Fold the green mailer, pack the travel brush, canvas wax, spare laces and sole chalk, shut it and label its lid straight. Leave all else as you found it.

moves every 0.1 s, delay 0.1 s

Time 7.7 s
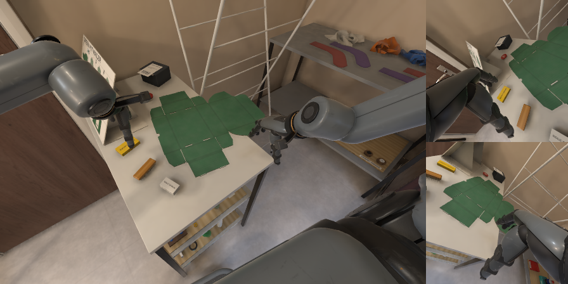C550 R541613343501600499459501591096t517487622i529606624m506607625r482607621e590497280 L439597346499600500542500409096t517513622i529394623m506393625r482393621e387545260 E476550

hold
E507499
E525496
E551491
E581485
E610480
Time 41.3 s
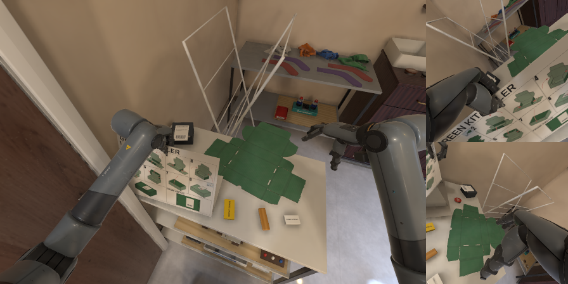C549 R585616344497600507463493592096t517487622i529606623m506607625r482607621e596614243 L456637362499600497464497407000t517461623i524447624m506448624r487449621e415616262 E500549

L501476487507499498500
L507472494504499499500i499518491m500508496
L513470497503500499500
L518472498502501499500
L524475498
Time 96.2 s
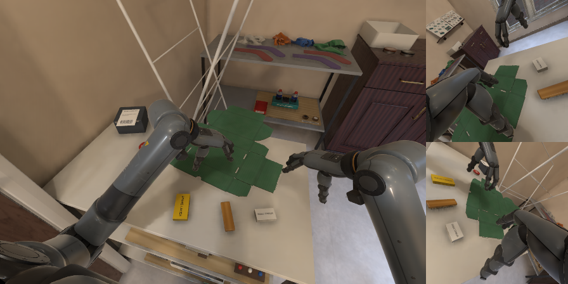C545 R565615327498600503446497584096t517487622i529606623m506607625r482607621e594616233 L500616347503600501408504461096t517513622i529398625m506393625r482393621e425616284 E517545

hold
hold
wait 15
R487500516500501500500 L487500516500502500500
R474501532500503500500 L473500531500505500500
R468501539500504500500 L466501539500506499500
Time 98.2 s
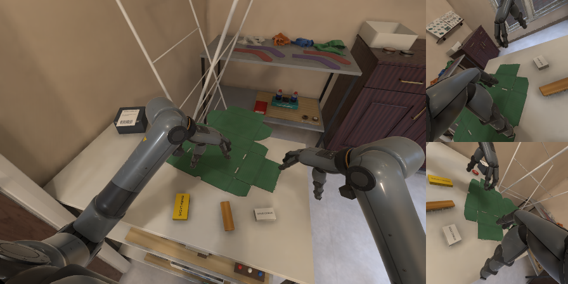C545 R560616334498600503447497585096t517487622i529606623m506607625r482607621e592615240 L495616353503600501407503464096t517513622i529398625m506393625r482393621e423615287 E517545

R467501539501503500500 L466502540500506499500
R469500537501503501500 L468500537500505500500
R470500535501504501500 L469500536501505500500
R469500536 L469500537501505500500
R468501538501503500500 L468501538500505500500
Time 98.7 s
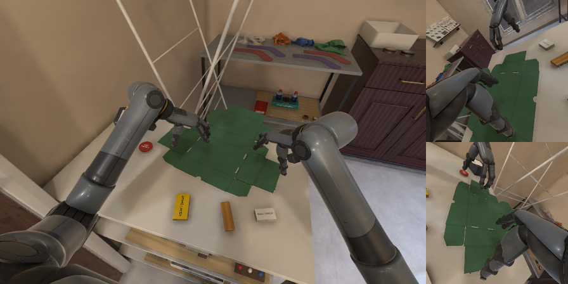C545 R543616354498600503452496588096t517487622i529606623m506607625r482607621e584611259 L477616374504600501403504474096t517513622i529398625m506393625r482393621e420607297 E517545

R469501538501504500500 L468501537500505500500
R471501535501504501500 L470500534501505499500
R482500521 L482499521
R493500507 L494499506501501500500
L500499499
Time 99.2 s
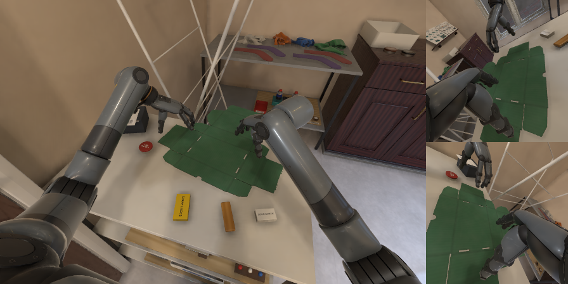C545 R532617367498600504457496590096t517487622i529606623m506607625r482607621e577606270 L466617387506600501402506481096t517513622i529398625m506393625r482393621e421599304 E517545

R501499498501500500500
hold
hold
hold
R500500500
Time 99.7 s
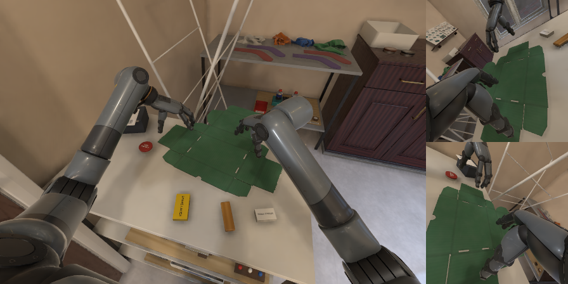C545 R532616367498600504457495590096t517487622i529606623m506607625r482607621e577606270 L465617387505600501402506481096t517513622i529398625m506393625r482393621e420599304 E517545

hold
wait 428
Lm500503500
Lm500523498r501513502
Lm500551481r504545493
Lm500554462r505560469
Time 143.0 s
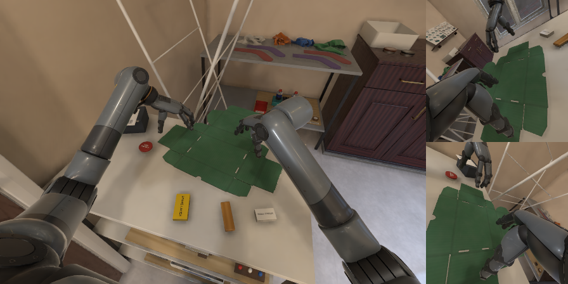C545 R532616367498600504457495590096t517487622i529606623m506607625r482607621e577606270 L465616387505600501402506481093t517513622i529398625m506407624r483401622e420599305 E517545

Lm500537458r503549451
Lm500515472r501523454
hold
Lm500502493r500501491
Lm500500495r500500497
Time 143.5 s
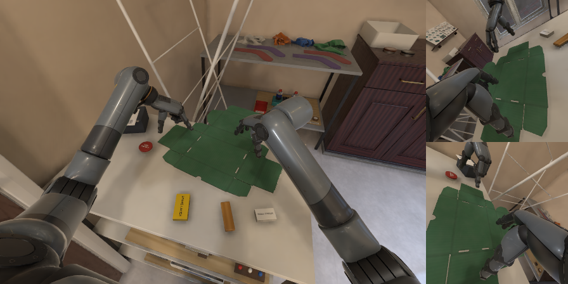C545 R532617367498600504457495590096t517487622i529606623m506607625r482607621e577606270 L465616387505600501402506481069t517513622i529398625m506456580r487460569e420599305 E517545

hold
hold
Rm500497500
Rm500480498r501487502
Rm500453484r503461495
Ri500499500m500444461r505439469
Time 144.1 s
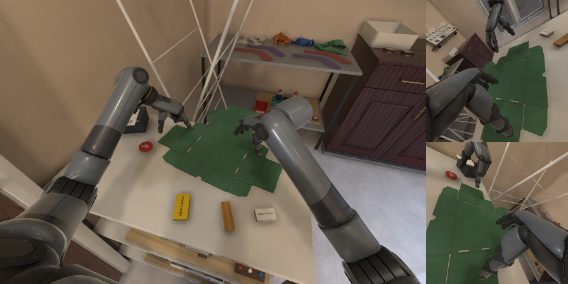C545 R532617367498600504457495590096t517487622i529606623m506594624r483600622e577606270 L465616387505600501402506481069t517513622i529398625m506456575r487460567e420599305 E517545

Rm500459455r504448451
Rm500483467r501473456
hold
Rm500499495r500499492
Rr500500495
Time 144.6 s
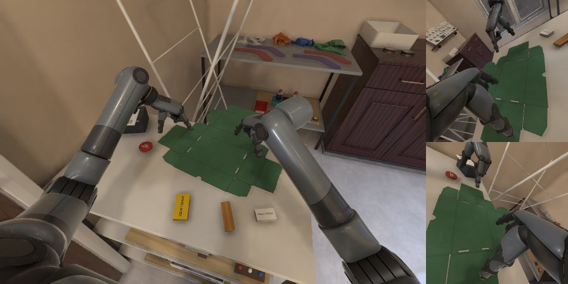C545 R532616367498600504457495590071t517487622i529605624m506544576r487540572e577606270 L465616387505600501402506481069t517513622i529398625m506456575r487460567e420599305 E517545

Rr500501496
hold
L500501502500499501500
L498507512499492502500
L496512521498486502500
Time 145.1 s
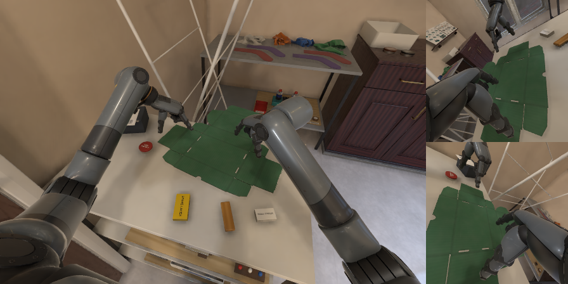C545 R532616367498600504457495590071t517487622i529605624m506543575r487540567e577606270 L465617388504600501402504479069t517513622i529398625m506456575r487460567e421599305 E517545

L495514525498483502500
L495514525499483503500
L496514525499483503500
L496515524499483503500
L495515525500482503500
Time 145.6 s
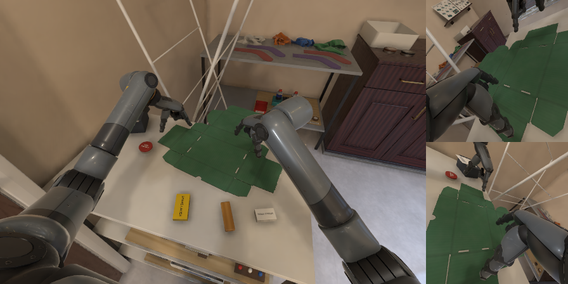C545 R532616367498600504457495590071t517487622i529605624m506543575r487540567e577606270 L462625402500600498413499450069t517513622i529398625m506456575r487460567e425597309 E517545

L495515525500483503500
L495515525499483503500
L496517524499483503500
L497523519500487502500
L498527512500492501500
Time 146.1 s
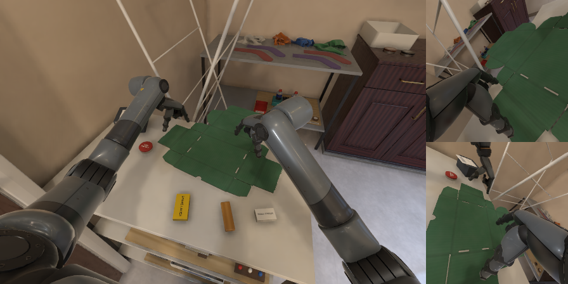C545 R532617367498600504457495590071t517487622i529605624m506543575r487540567e577606270 L460634414496600494433493426069t517513622i529398625m506456575r487460567e432594314 E517545

L499525505500496501500
L500519499
L501510493
L503503487
L504501482
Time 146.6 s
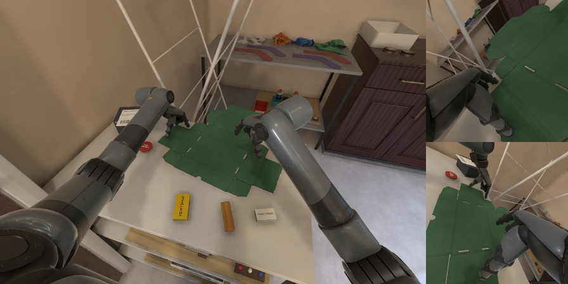C545 R532617367498600504457495590071t517487622i529605624m506543575r487540567e577606270 L459643415495600494437493423069t517513622i529398625m506456575r487460567e433597312 E517545

L504501480500500500500i500496499
L504501479i500496498
L504501479i500496498
L504501479i500498499
L504500479
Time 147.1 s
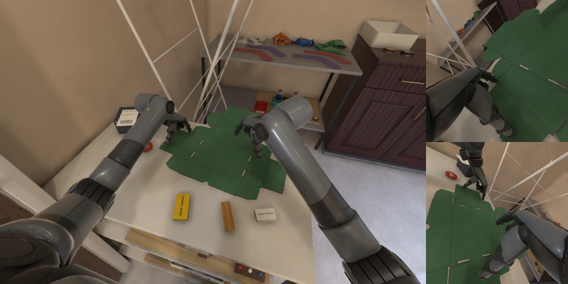C545 R532617367498600504457495590071t517487622i529605624m506543575r487540567e577606270 L462643404495600495437493423071t517513622i529393623m506456575r487460567e427605302 E517545

L504500479e497512484
L504500481i500501501
L503500489i500502501
hold
Li500503501
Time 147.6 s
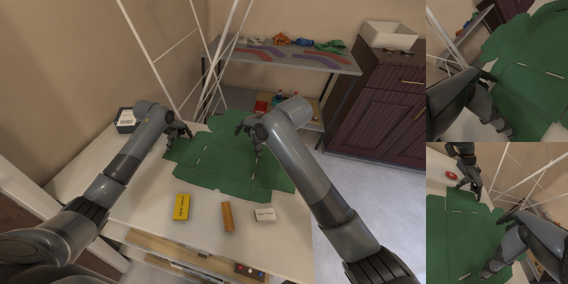C545 R532617367498600504457495590071t517487622i529605624m506543575r487540567e577606270 L463643396496600495437493423072t517513622i529392623m506456575r487460567e426609297 E517545

hold
hold
hold
L499500499i500502500
hold
L499500499i500502500
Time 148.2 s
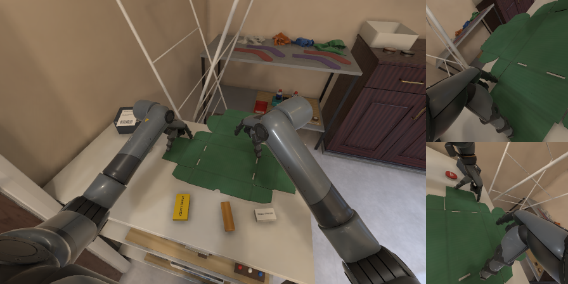C545 R532617367498600504457495590071t517487622i529605624m506543575r487540567e577606270 L463643396496600495437493423070t517513622i529395623m506456575r487460567e426609297 E517545

Li500503501
Li499504501
Li499506502
Li499507502
Li499507502
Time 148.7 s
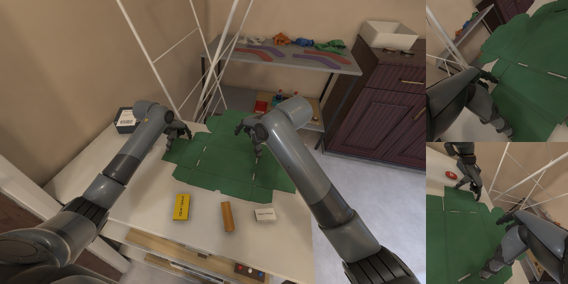C545 R532617367498600504457495590071t517487622i529605624m506543575r487540567e577606270 L463643395496600495437493423069t517513622i529398624m506456575r487460567e426609297 E517545

Li499507502
hold
Li499505501
hold
hold
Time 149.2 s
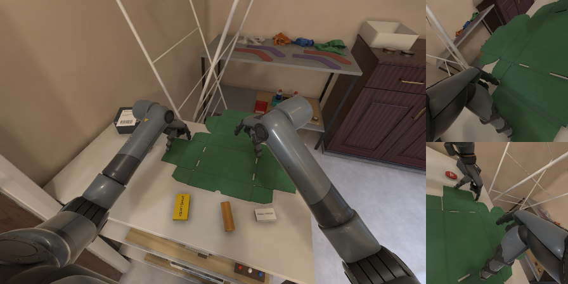C545 R532617367498600504457495590071t517487622i529605624m506543575r487540567e576606270 L463643396496600495437493423066t517513622i528403626m506456575r487460567e426609297 E517545

hold
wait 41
Rt500505501i499490501 L499495500t500496502i499506501
Rt500510502i499485501 L499488501t500490502i499509498
Rt500510501i499485497 L500482500500501500500t500487501i499507495
Rt500512500i499487490 L501482497501502500500t500488501i500506492
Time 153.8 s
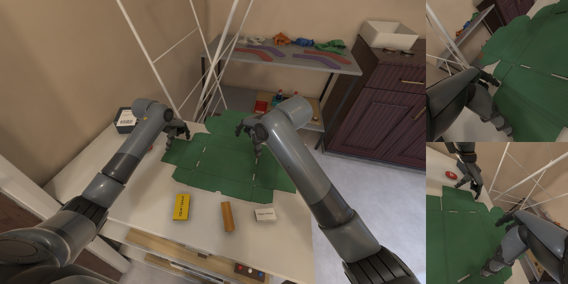C545 R532617367498600504457495590058t517494623i528593625m506543575r487540567e577606270 L463640396496600495437493423056t517507623i527412625m506456575r487460567e425608297 E517545

Rt500511494i500494493 L502486492503505499500i500508486
R499503500500499500500t500513488i500496493 L503491488504507499500t500495496i499510488
R491518500499495500500t500510494i500497500r500500499e501501499 L503495486504508499500t500492489i500503493
R483535500498491499500t500511501i499487496m500500498r500500497e504500499 L503497486504508498500t501488484i500503497
R481543500498490498500t500499500i500499498m500501500r500500499e500501499 L503498486504508498500t500490487i500502499
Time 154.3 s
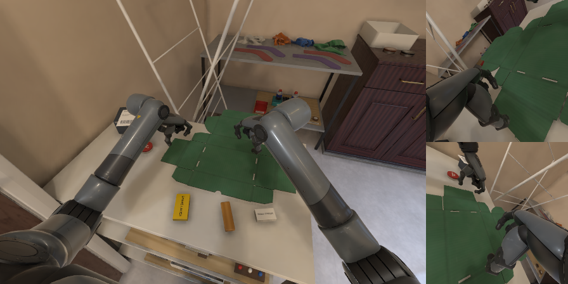C545 R530620368498600504454496589036t517511615i527582615m506543575r487540567e577606270 L464634391497600501430498429037t517493621i527423610m506456575r487460567e422609294 E517545

R481543500498490499500t500502498i500498499 L503498486503508498500t500497500i500503498
R482540500499491499500t501510495i500494500m500500498r500500499e495501501 L503498486503509499500t500493502i499510497m500500497r500500498
R486536500499492499500t500499497i500503500m500500501r500500501e502497503 L503497486504509499500t500498498i500501500m500501500r500500499
R492527500t500502500i500497497m500499499r500500499e503497502 L503498485504508498500t501494496i500505499m500500499r500500499
R498519500t500492498i501507499m500500502r500500502 L504498485504508498500t500505498i501495502m500500501r500500501
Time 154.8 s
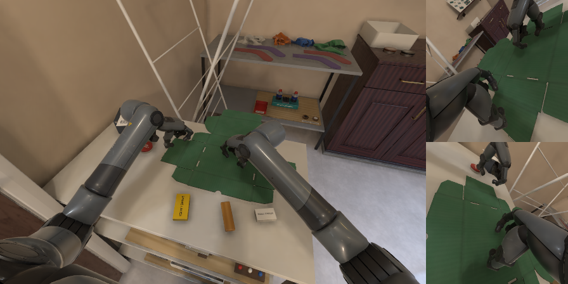C545 R520643367500600499438501579026t518518613i526576614m506544574r487540565e576605271 L466632383500600509418506443021t518481610i526429608m506456574r487460566e418612286 E517545

R500514499t500495498r500500501 L504498485504508498500t499501498i500497500
R500514499 L502500484504508499500i500496501m500500501
R501513499t500496500 L501503483504508499500t500499499
Rt500496501i500503501 L501506482503508498500
Ri500504502 L499511481502506498500
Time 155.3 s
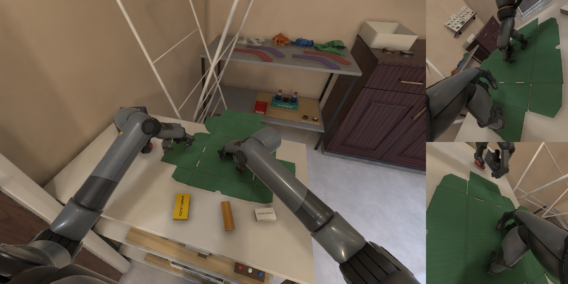C545 R520647368500600501438499578031t517514610i527578611m506544575r487540566e575606272 L468633375505598517411512456024t517482608i527425609m506456575r487460567e414614278 E517545

Rt500495502 L496516481501503499500
Rt500495503i500505503 L494518483
Ri500506503 L495517486
Rt500494503 L497511492
Rt500494503i501507503
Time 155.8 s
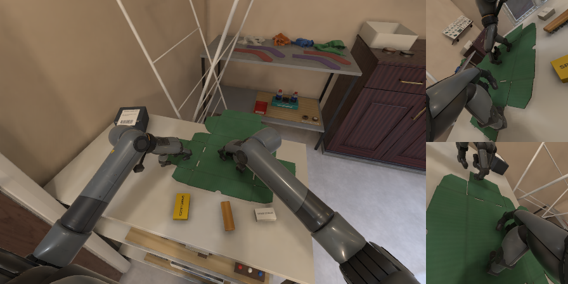C545 R520647368499600501438499578031t517514610i527578612m506544575r487540566e576606272 L466640365507598518409514460024t517482608i527425609m506456575r487460567e412616268 E517545

Rt500493503i501508503
L500501502
Rt500492503i501509502
Ri501509502
Rt500491503 L500501503
L501502503
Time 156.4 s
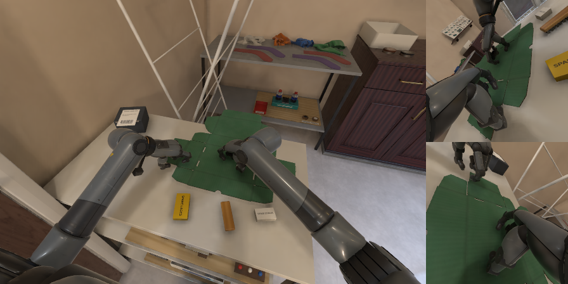C545 R520647368499600501438499578033t517513611i527581613m506544575r487540566e576606272 L466641365507598518409514460024t517482608i527425609m506456575r487460567e412616268 E517545

L501502503
R502514498t501491503
hold
Rt501490502
R502514498 L501504501
L502510500
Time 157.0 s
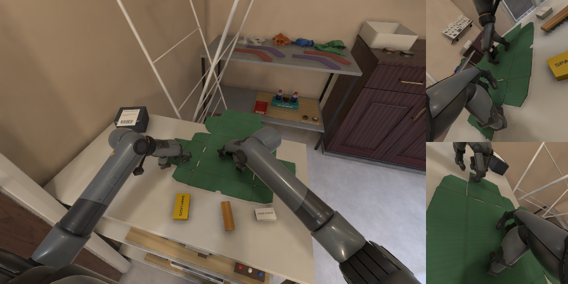C545 R520646369500600501438499578034t517512611i527582613m506544575r487540566e576606272 L466641365507598518409514460024t517482608i527425609m506456575r487460567e412616268 E517545

Ri500505502 L502514500
L502515500
Rt501492501 L504513500
Ri501504502 L508507499
L509504498
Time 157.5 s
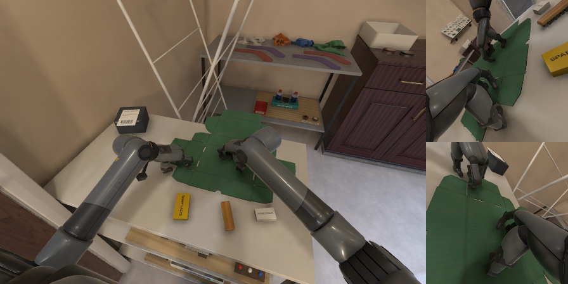C545 R520646369499600501438499578036t517511611i527582613m506544575r487540566e576606272 L467647364507598518409514460024t517482607i527425609m506456575r487460567e413617267 E517545

L508503499
Rt500494500 L506501500
Rt500495500i500503501 L505497500500500498500t502500500
Rt500495500 L505492500501500497500
L505488500502500495500t503499499
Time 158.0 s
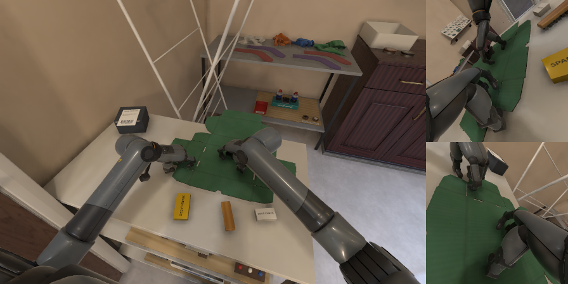C545 R520647368499600501438498578038t518509610i527582613m506544575r487540566e576606271 L470645363508598519409515461026t515484609i527425609m506456575r487460567e414617266 E517545

Rt500495501i500503502 L506486499502500494500t504498498
L507485498502500494500
L510484498501500495500t504497498e505503497
Rt500498500 L512483499t501499500
L515482498500500501500t499500501
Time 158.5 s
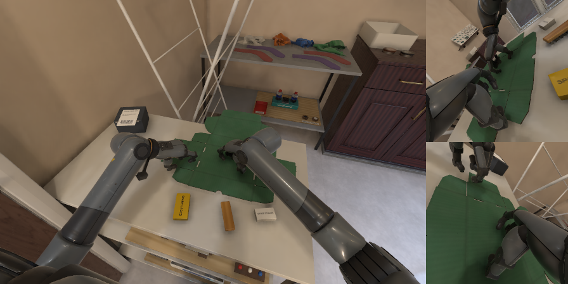C545 R519647368499600501438498578039t517508610i527582613m506544575r487540566e576606271 L473637363516596522411524461024t519482607i527425609m506456575r487460567e415618264 E517545

L520483496499500503500
Rt499497500i500502503 L525488495498500504500
L528495494497500507500t499500500
L527504494497500507500
Rt499497500 L525512494
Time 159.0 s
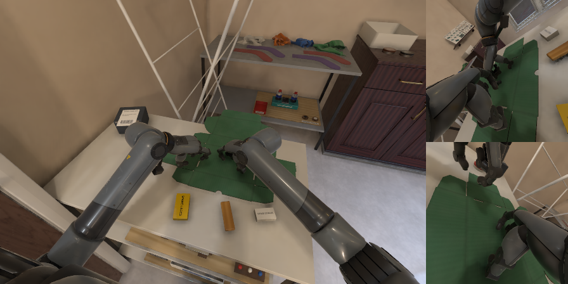C545 R519647368498600502438498578040t517507610i527582613m506544575r487540566e576606271 L486631359507598519409514461024t517482608i527425609m506456575r487460567e418618272 E517545

L522519495
Rt499497500 L518522496
Rt499497500 L514523498
L509522499e508505492
Rt499497500 L505517500
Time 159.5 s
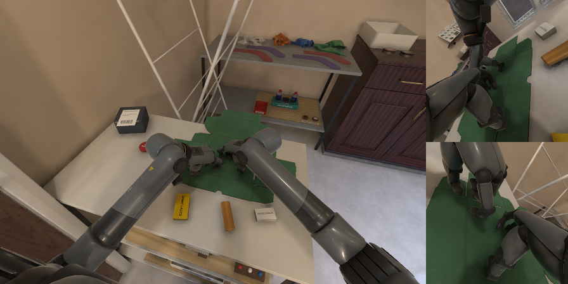C545 R519647368498600502438498579040t517506610i527581613m506544575r487540566e576606271 L495642356507598518409514461024t517482608i527425609m506456575r487460567e423621269 E517545

L503510500
Ri500502502
Rt499496499
hold
L494495504
L482485507
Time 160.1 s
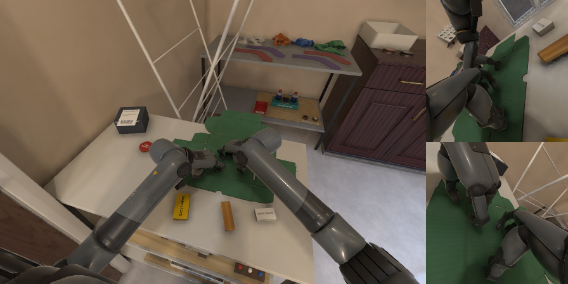C545 R519647369498600502438498579041t516505610i527581613m506544575r487540566e576606271 L495644356507598519409514461024t517482608i527425609m506456575r487460567e423621268 E517545

L472478510
L467479511
Rt499497500 L466487512
L465502512
Rt499497500 L464513512
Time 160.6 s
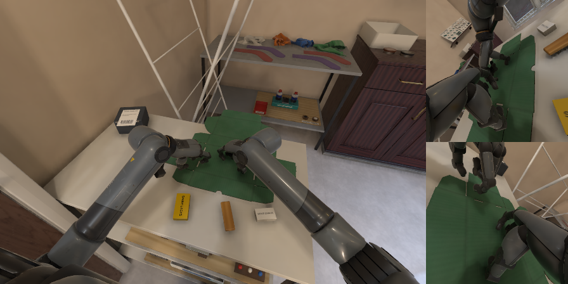C545 R519647369498600502438498579042t516504610i527581613m506544575r487540566e576606271 L479635361507598519409514461024t517482608i527425609m506456575r487460567e414617270 E517545

L465518512e493497494
Rt499498499 L473516510
L487509505
L497503503
Rt499497500
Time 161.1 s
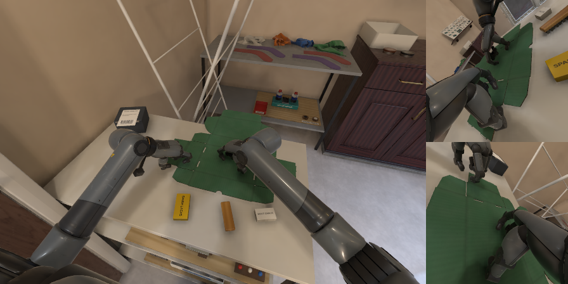C545 R519647369499600501438498579042t516504610i527581613m506544575r487540566e576606271 L466641364507598519409514461024t517482608i527425609m506456575r487460567e412616267 E517545

hold
L501501501
Rt499496500
L502501501
L502501501
hold
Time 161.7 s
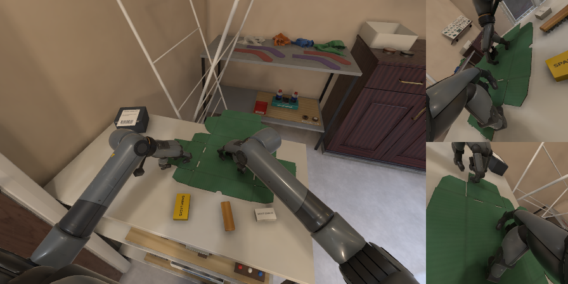C545 R519647369499600501438498579042t516504610i527581613m506544575r487540566e576606271 L466641365507598519409514461024t517482608i527425609m506456575r487460567e412616268 E517545

hold
Rt499496500 L502507500
L503513499
L503516499499499500500
L503514500
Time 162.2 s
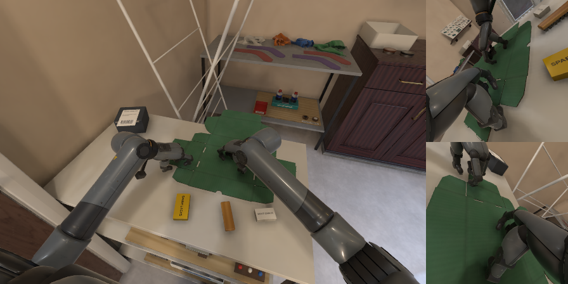C545 R519647369499600501438498579043t516503610i527581613m506544575r487540566e576606271 L467645364507598518409514460024t517482608i527425609m506456575r487460567e413617266 E517545

L505509499
L508504499
L509503499500500500500
L507502500
L506498500500500498500t502500500
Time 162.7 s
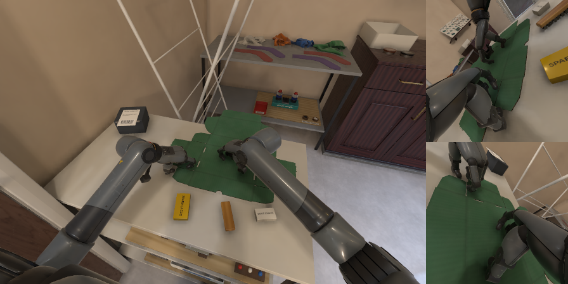C545 R520647369499600501438498579043t516503610i527581613m506544575r487540566e576606271 L470647363506598519409513460025t515483608i527425609m506456575r487460567e414617266 E517545

L506494500501500497500
Rt500501500 L505489500502500496500t503499499
L505486499502500494500t503498499
L507485499502500494500t503497499
Ri500503502 L509485499501500495500t504497499
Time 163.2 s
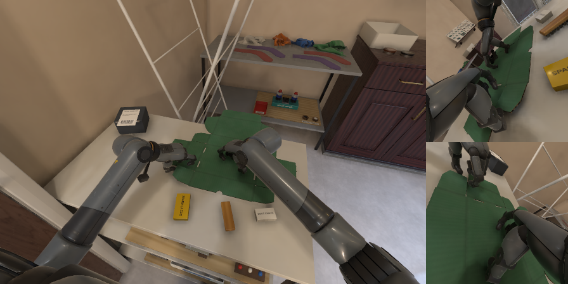C545 R520647368499600501438498579043t516503610i527581613m506544575r487540566e576606271 L471641363513597521410520461026t516484608i527425609m506456575r487460567e414618264 E517545

L512484498
Rt501500500 L516483497t504497499
Rt500499500 L522484496499499501500t504497499
L526486494498500503500e509504510
Rt501499500 L529494494497500505500
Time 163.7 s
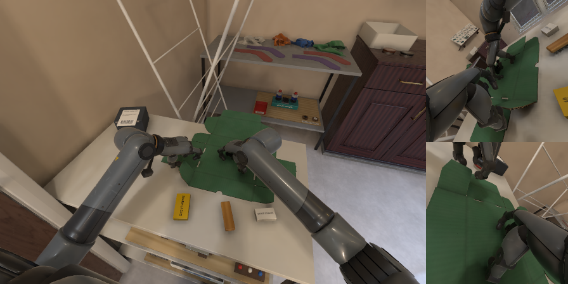C545 R520647369499600502438498578043t516503610i527582613m506544575r487540566e576606271 L480631360513597521411521460023t518481607i527425609m506456575r487460567e416618268 E517545

L530501494497500507500
L528508495498500505500
L524515495t500500501
Ri500502502 L520521496t499500501
L516523497
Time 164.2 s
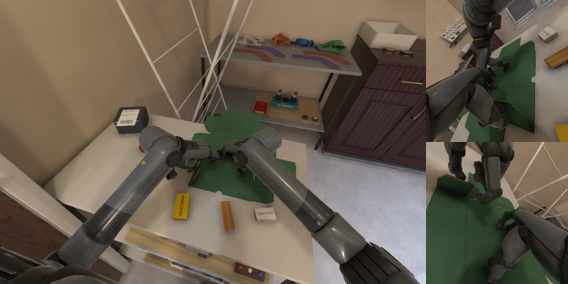C545 R519647368499600501438498578043t516503610i527582613m506544575r487540566e576606271 L493636356506598518409513460023t520481607i527425609m506456575r487460567e421620271 E517545

L511523498t498500500
L506521499t498501500
L503514501
hold
hold
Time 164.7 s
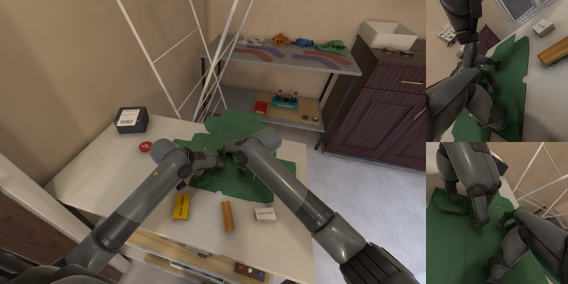C545 R519647368499600501438498578043t516503610i527581613m506544575r487540566e576606271 L496644355507598518409514460024t517481607i527425609m506456575r487460567e423621269 E517545

Lt500501501
Ri500501502
Lt500502501
hold
L499502502
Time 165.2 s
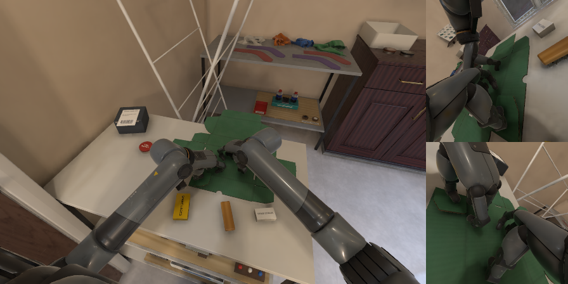C545 R519647368499600501438498578043t516503610i527581613m506544575r487540566e576606271 L496644355507598518409514460025t517483608i527425609m506456575r487460567e422621269 E517545

Lt500501500
hold
L500501502t500500499
hold
Rt502499500 L499490503
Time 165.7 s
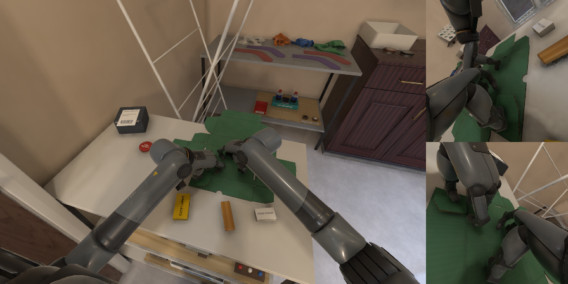C545 R519647368499600501438498578043t516503610i527581613m506544575r487540566e576606271 L496644356507598518409514460025t517483607i527425609m506456575r487460567e422621269 E517545

L497471504e501498510
Rt502499501 L495457508
L494455511
L491465522
L488481536t500499500
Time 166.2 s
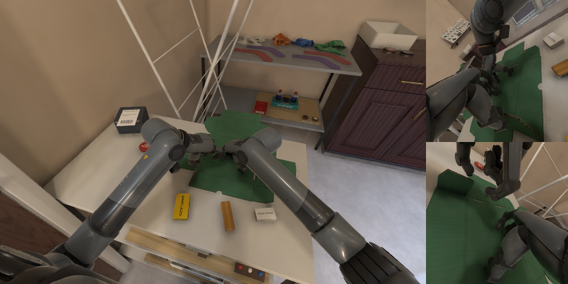C545 R519647369499600501438498578043t516503610i527581613m506544575r487540566e576606271 L493624361507598519409514460025t517483607i527425609m506456575r487460567e422618279 E517545

L486495546
L486501549
L487503549
L487504548
L487504548
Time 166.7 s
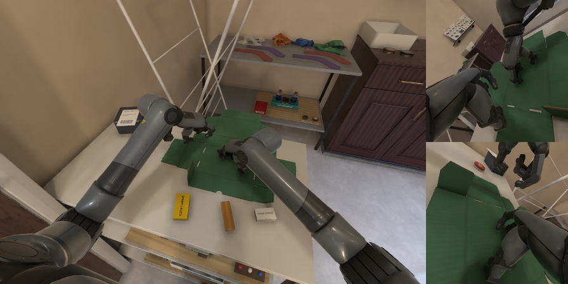C545 R519647368499600501438498578043t516503610i527581613m506544575r487540566e576606271 L485623386507598518409514460024t517482607i527425609m506456575r487460567e425610295 E517545

L486505548
Ri500501503 L488512546
L492523540
L496534533
Ri500501502 L500542526
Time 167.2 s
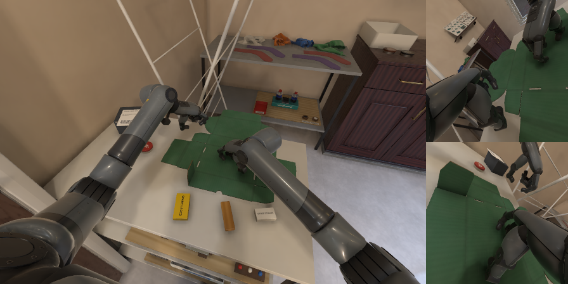C545 R519647368499600502438498578043t516503610i527581613m506544575r487540566e576606271 L480632408507598518410514460024t517482607i527425609m506456575r487460567e431602308 E517545

L501536517
L501519508
hold
Ri500502502
hold
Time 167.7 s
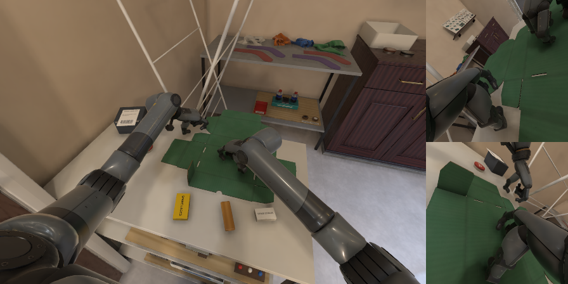C545 R519647369499600502438498578043t516503610i527581613m506544575r487540566e576606271 L480640412507598518410514460024t517482607i527425609m506456575r487460567e435601310 E517545

hold
hold
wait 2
L501509501
Ri500502501 L502515501
L502517501
